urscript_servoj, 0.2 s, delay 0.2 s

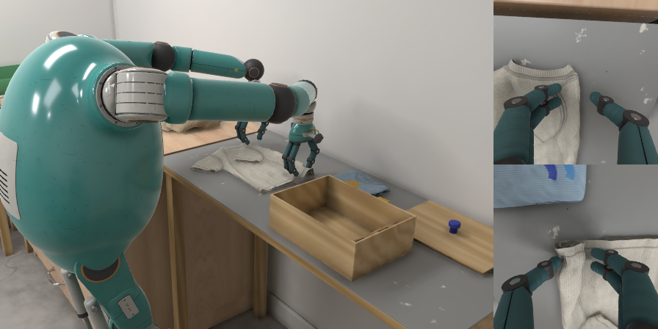R joints 83 27 -74 52 83 -81 -139, 582 -105 30, 1 -1 -100, -100 -1 -1, 44, tips 0 -31 145, 12 30 146, -12 30 146. L joints 82 32 -74 47 -94 80 31, 605 174 37, 1 0 -100, 100 0 1, 42, tips 0 30 145, 12 -29 147, -12 -29 147. Torso joints 487. Base. Camera -423 -1204 677, 54 74 -40, 81 -59 1
servoj([1.4420, 0.4710, -1.2893, 0.9039, 1.4498, -1.4058, -2.4345]) # right
rq_move(167) # right
set_thumb([0.000, -0.031, 0.145]) # right
set_index([0.012, 0.030, 0.146]) # right
set_middle([-0.012, 0.030, 0.146]) # right
servoj([1.4385, 0.5531, -1.2939, 0.8137, -1.6418, 1.3974, 0.5459]) # left
rq_move(170) # left
set_thumb([0.000, 0.030, 0.145]) # left
set_index([0.012, -0.029, 0.147]) # left
set_middle([-0.012, -0.029, 0.147]) # left
set_torso([0.487])
set_base([0.000, 0.000, 0.0000])

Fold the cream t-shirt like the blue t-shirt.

servoj([1.4848, 0.4961, -1.3080, 0.9293, 1.4930, -1.4276, -2.4240]) # right
rq_move(181) # right
set_thumb([0.000, -0.029, 0.145]) # right
set_index([0.012, 0.028, 0.146]) # right
set_middle([-0.012, 0.028, 0.146]) # right
servoj([1.4626, 0.6173, -1.2844, 0.9297, -1.6300, 1.4398, 0.6050]) # left
rq_move(173) # left
set_base([0.000, 0.000, -0.0001])
